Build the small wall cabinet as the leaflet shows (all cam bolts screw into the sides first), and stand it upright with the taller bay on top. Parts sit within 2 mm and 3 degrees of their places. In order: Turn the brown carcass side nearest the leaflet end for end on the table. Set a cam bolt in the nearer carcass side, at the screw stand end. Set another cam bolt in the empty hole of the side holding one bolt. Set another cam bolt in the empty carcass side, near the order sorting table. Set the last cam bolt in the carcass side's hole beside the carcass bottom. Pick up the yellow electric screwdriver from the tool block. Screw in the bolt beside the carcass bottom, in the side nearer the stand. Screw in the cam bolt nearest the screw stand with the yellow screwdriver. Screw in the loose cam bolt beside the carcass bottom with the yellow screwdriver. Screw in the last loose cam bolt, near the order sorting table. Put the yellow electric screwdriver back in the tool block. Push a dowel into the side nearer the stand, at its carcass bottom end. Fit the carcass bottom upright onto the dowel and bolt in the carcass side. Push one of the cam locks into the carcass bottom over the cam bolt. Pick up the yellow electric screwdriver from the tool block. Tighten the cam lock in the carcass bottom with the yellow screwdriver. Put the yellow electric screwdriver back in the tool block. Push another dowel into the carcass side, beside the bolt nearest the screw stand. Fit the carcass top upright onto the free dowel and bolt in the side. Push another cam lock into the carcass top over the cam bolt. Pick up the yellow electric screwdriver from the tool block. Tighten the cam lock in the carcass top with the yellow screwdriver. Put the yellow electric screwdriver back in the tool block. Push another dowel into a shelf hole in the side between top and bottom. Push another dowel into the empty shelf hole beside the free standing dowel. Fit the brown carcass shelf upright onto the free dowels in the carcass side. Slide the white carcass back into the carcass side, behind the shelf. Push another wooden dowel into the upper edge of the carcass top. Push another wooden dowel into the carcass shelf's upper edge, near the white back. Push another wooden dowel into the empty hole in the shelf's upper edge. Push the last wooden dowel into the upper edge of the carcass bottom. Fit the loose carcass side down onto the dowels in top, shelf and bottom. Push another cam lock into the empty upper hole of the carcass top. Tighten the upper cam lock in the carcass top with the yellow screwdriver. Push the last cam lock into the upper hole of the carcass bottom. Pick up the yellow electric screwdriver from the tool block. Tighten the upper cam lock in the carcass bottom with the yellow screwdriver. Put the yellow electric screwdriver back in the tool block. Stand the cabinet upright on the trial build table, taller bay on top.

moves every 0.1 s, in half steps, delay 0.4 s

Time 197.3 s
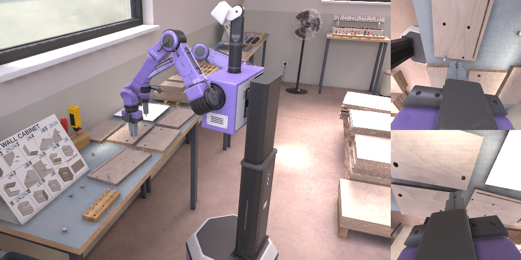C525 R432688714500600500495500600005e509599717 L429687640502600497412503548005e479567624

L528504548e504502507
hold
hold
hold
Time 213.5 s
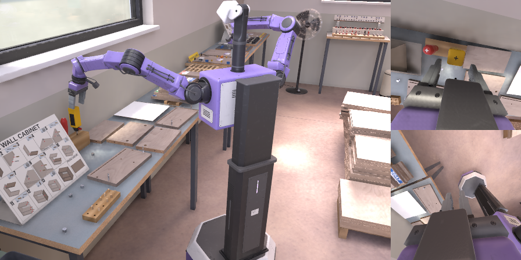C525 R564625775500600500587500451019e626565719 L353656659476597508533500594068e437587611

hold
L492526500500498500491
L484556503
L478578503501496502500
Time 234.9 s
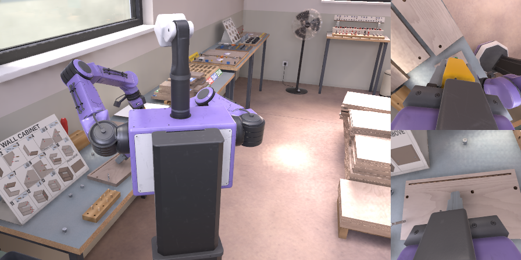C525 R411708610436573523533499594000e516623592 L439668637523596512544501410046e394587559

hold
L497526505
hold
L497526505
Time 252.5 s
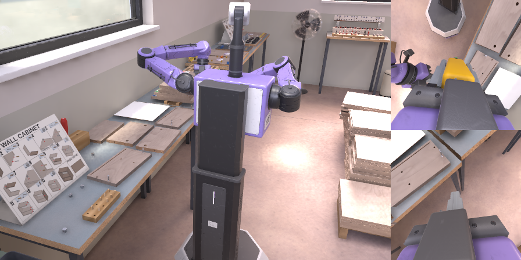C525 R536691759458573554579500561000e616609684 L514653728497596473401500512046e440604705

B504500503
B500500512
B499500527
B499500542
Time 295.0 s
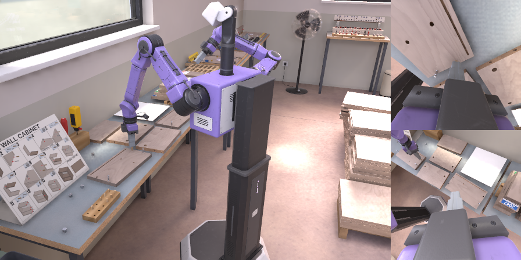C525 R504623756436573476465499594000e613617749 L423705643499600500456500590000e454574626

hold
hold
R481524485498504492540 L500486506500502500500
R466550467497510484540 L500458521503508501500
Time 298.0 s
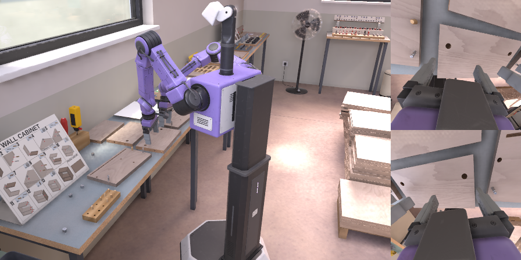C525 R460700702494598480529521593094e530604741 L447700659506598521529479593094e453569616

hold
R504520501 L500520500
R506538500501500502500 L503538501
R506548500 L503548501
R504544501e495524504 L503542501
R502536499 L500534500
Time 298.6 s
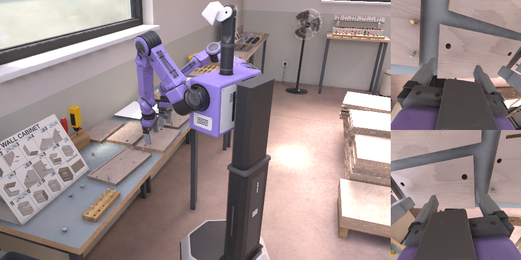C525 R460700702494598480529521593094e530604741 L447700659506598521529479593094e453569616

R501530497 L502528499
R500520494 L502520506
R496512489 L504512511
R495504485 L505506517
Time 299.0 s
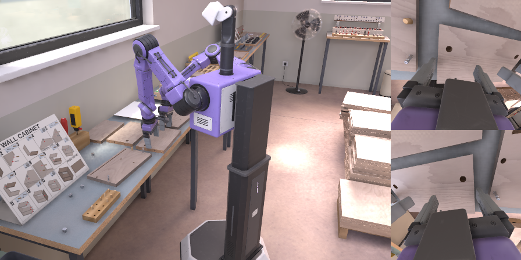C525 R461707702494598480529521593094e529607741 L447707659506598520529479593094e449574620

R494500481 L506502519
R494500481 L506500519
hold
hold
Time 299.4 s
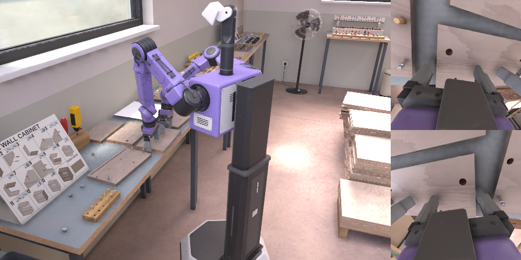C525 R461711701493598480529521593094e528610741 L448711660506598520529479593094e448577623

hold
R496494480 L504494518
R496488480 L504488518
R496480480 L504480518
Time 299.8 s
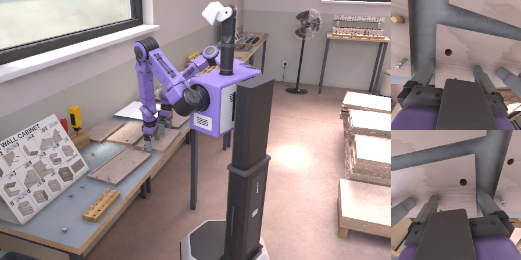C525 R461711701494598483529518594094e526609740 L448711660506598517529482594094e450577626

R495474478 L505474515
R495478478 L505478515
hold
R496492480
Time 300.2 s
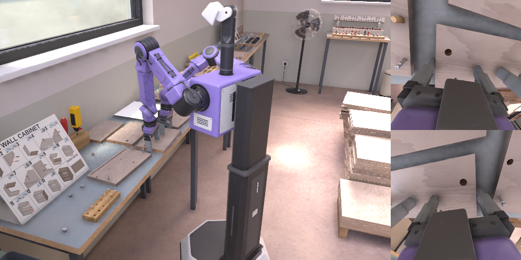C525 R461711701495598483529517594094e526609739 L448711660506598517529482594094e450577626

hold
hold
hold
Re505514509
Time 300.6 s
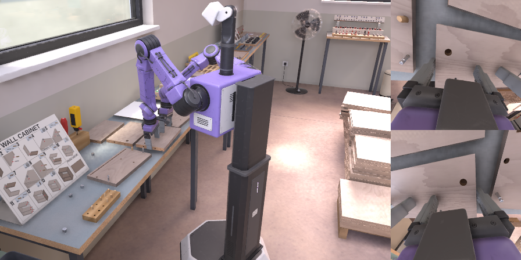C525 R461708701495598483529517594094e527607739 L448708660506598517529482594094e451574625

Re510532520
Re518550530
Re521562533
R496494480490502503500e519554528 L504494518506502498500
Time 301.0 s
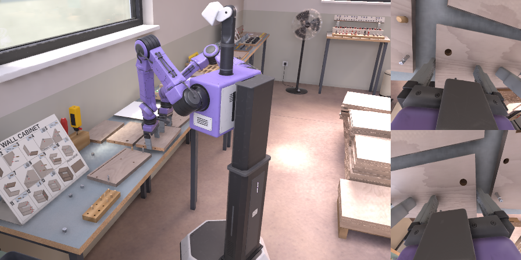C525 R461708701495598483529518594094e527607739 L448708660506598517529482594094e451574625

R499490477490504503500e516526518 L503488516506504500500
R505486475491510505500e511496507 L503484516508510500500
R515484468493518504500e512480505 L502484514508518500500
R526486462492526502500 L502486512508526498500
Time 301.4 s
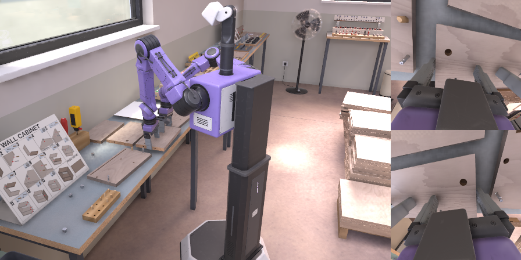C525 R461708701495598484529517594094e529613743 L448708660506598517529482594094e451574624

R530488457492532502500 L500490513508532498500
R532492456490536503500 L500494515508536498500
R534494454491536505500 L503496516508536498500
R533494452491538505500 L507496515508536498500
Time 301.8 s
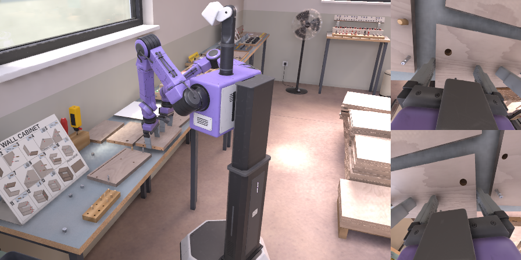C525 R462707701493598483534518592094e531614745 L448707660506598517534482592094e452574623

R531494452491536505500e501472491 L509496516508536498500
R529494451491538505500e499472490 L509496516507538496500e469516474
R525494452493536504500e495472485 L512496517507536496500e469516476
R523494453493536504500 L512498517507536496500e472518477
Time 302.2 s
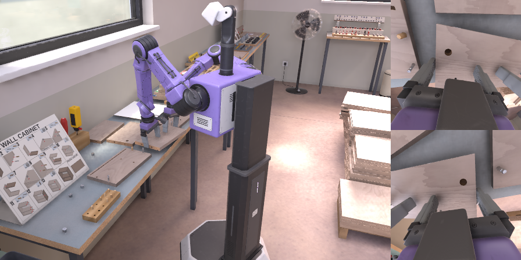C525 R470706696489598486553518583094e533606744 L447706660510598514553482583094e448575620

R521492454493536504500 L516498516507536496500e476516483
R521492454494536506500 L518498517506536494500e476518484
R519492454494536506500 L520496517505536494500e478518484
R515494455494534508500 L520498517505534494500e479518488
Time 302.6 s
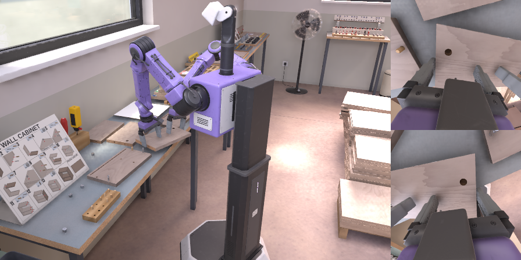C525 R476707691487598488568518571094e533601742 L446706660513598512568482571094e446576618

R511498457494532508500 L522502516505532494500
R507504462494528508500 L522508516505528494500
R502512468494524508500 L523518512504522492500
R497516476496516508500 L522524510504516492500
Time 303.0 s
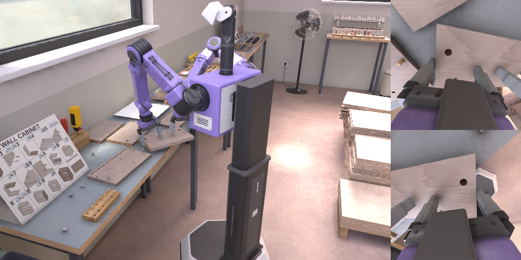C525 R482706685485598491582518554094e530595737 L447706662515598509582482554094e444578617

R489518485 L519526509
R484514490 L517520507
R481508493496500508500 L516512505
hold
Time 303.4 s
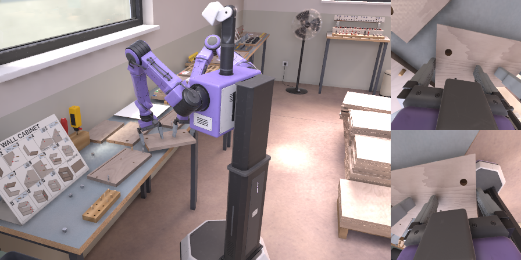C525 R487708680483598493590518538094e527592731 L447707663516598506590482539094e442580618

hold
R496496499 L506502500
R505492503 L494498495
R508474504 L492478494
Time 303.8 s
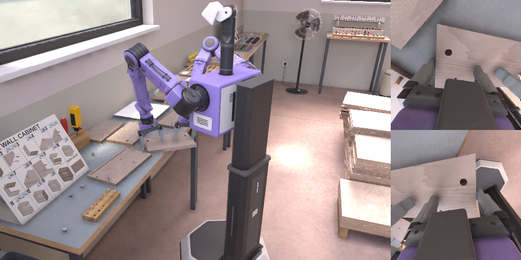C525 R487712678483598494592518535094e524594729 L447711663517598506592482535094e440583620

R508454504 L492452496
R504434501 L497432499
R502432499e542458508 L502430499
R502450499 L500450500
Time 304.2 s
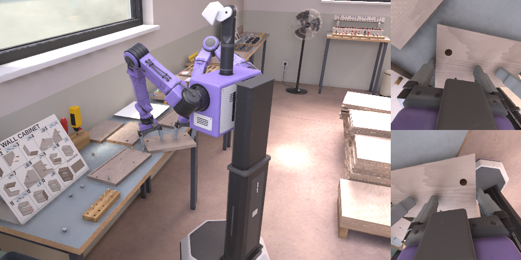C525 R488711678482598493592520535094e525594730 L447711663518598506592481535094e440584619

L500476500
hold
hold
hold
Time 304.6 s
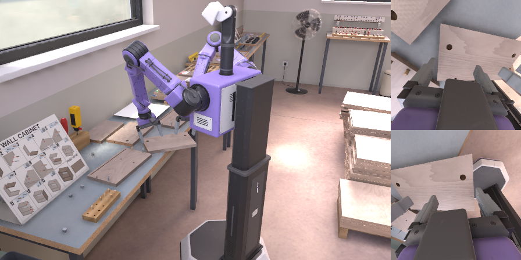C525 R488702679480598492591522535094e531587731 L446702663520598508591479535094e441579611

R488490529492502507460 L488468495
R472480559481504514460 L474436491
R459468595468504531460e625544610 L459396490
R455462611462504546483e661568619 L452378488
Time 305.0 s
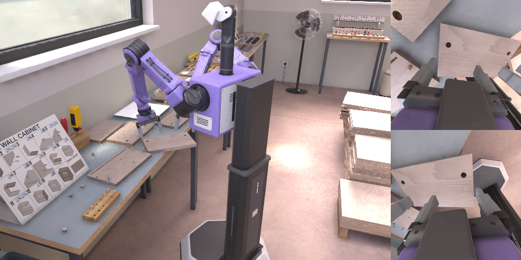C525 R488699679480598492591522535094e533585732 L446699663520598507591479535094e442577609

R463460608460502561500e683590608 L445364486
R476462589463502570500e683608581 L443358485
R493470565469502575500e686636557 L442356483
R508478546473502575500 L442360483
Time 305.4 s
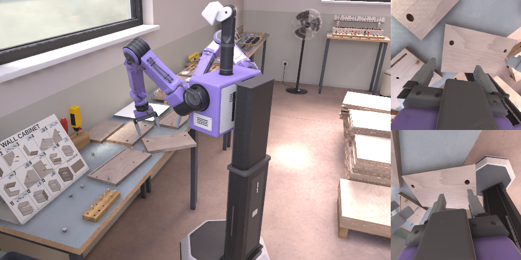C525 R484696687472595484590532531054e543588741 L443690661520598508591479535094e444574602

R522490531481504565500 L453384483
R529498520487506550500 L463408489
R533506511492506540500 L472428490
R534508508492506536500 L472436492e506498492
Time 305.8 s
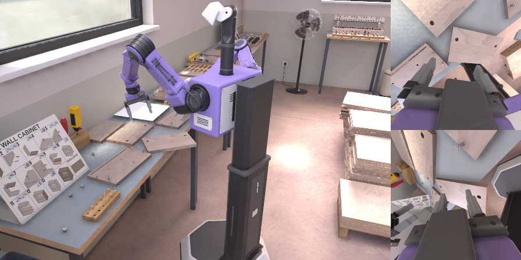C525 R479689703439571464570569519047e574606758 L433665659520598508591479535094e450569588

R541516504494506535500 L472438492
R552526498496508533500 L472434492
R563538493495510531500e544522474 L472432492
R570544488495512531500 L472432492
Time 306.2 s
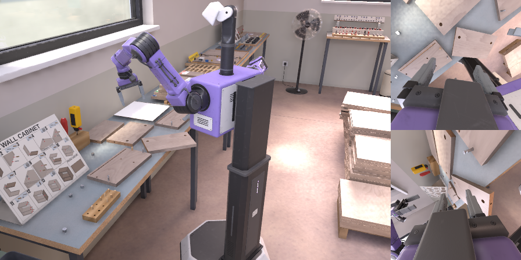C525 R484688707417540460540591509047e602632755 L425646656520598508591479535094e454566583

R572560469497512530500 L472434492
R570578444498510528500 L475440493
R548586413497504524500 L482458495
R520578397498498520500e441598498 L491478499
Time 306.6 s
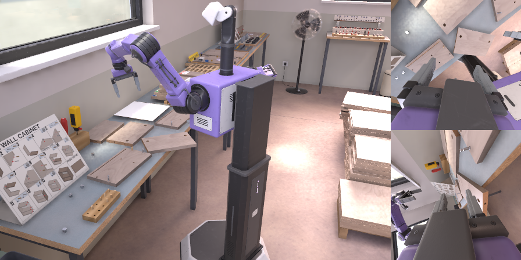C525 R492692707410524463524597505047e610637750 L421636655520598508591479535094e455566582

R494558401498494513500e441592493
R483538419496494508500
R484518450
hold
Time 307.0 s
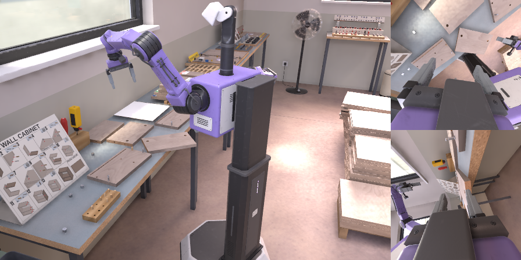C525 R504704699406507468507600502047e609644750 L417625654520598508591479535094e456565583

R498502494500500500500
hold
R500500500
hold
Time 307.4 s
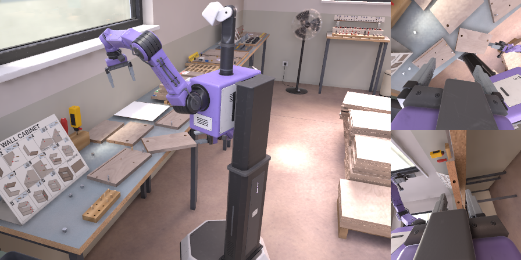C525 R502712684406500465500600500047e600658748 L416625654520598507591479535094e456565583

hold
R474500489500500500493
R445500480
R423498470501498502500
R419498469e448542489
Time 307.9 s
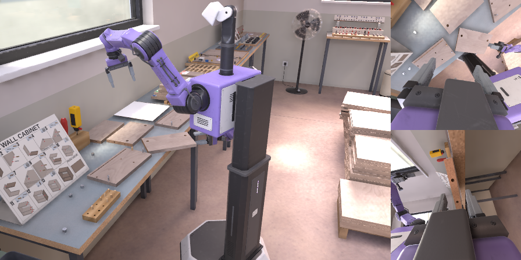C525 R502713684406500465500600500047e599659748 L416625654520598507591479535094e456565583

R426498473502498499500e454538487
R436500476
R448500481 L502500499
R457500484
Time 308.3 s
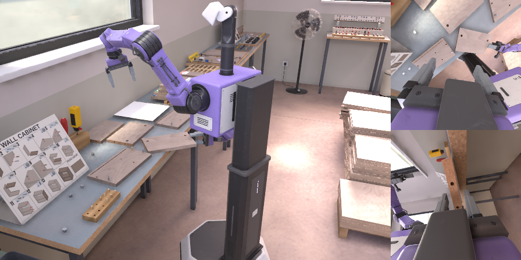C525 R495713681406500465500600500040e594663748 L416625654520598507591479535094e456565583

R472500490
hold
hold
R500500500500500500460
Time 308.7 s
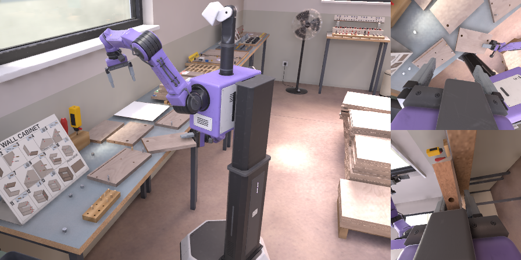C525 R483712676407500464500600500040e586669746 L416625654520598507591479535094e456565583

hold
R500500500
hold
hold
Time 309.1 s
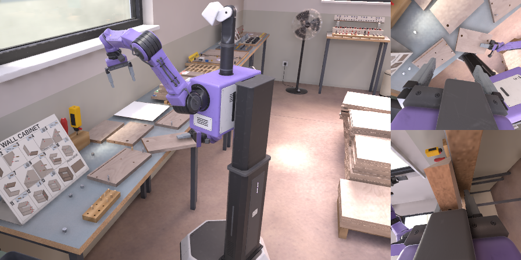C525 R479713675407500464500600501040e583671745 L416625654520598507591479535094e456565583

hold
R500478500
R500454500
R498432501e522480510
R497420499e521482508
R494406500497502503500
